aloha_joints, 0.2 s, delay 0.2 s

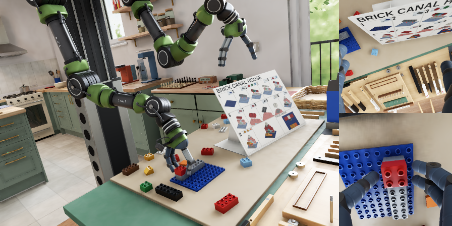R joints -17 6 72 -17 -43 -152, 533 -109 53, -3 0 -100, -100 4 3, 45, tips 0 -32 145, 12 31 147, -12 30 146. L joints -5 24 103 -38 -105 -130, 600 240 379, 0 0 -100, 47 88 0, 126, tips 0 75 145, 12 -74 147, -12 -74 147. Torso joints 813. Base. Camera 1103 -653 467, -70 66 -25, 71 69 -17
[-0.091, 0.424, 1.789, -0.660, -1.830, -2.274, 1.00, 0.000, 0.075, 0.145, 0.012, -0.074, 0.147, -0.012, -0.074, 0.147, -0.288, 0.102, 1.263, -0.303, -0.742, -2.650, 0.36, 0.000, -0.032, 0.145, 0.012, 0.031, 0.147, -0.012, 0.030, 0.146, 0.813, 0.000, 0.000, 0.000]

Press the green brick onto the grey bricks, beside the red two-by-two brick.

[-0.091, 0.424, 1.790, -0.660, -1.830, -2.274, 1.00, 0.000, 0.075, 0.145, 0.012, -0.074, 0.147, -0.012, -0.074, 0.147, -0.290, 0.070, 1.390, -0.348, -0.865, -2.563, 0.36, 0.000, -0.032, 0.146, 0.012, 0.031, 0.146, -0.012, 0.030, 0.146, 0.813, 0.000, 0.000, 0.000]
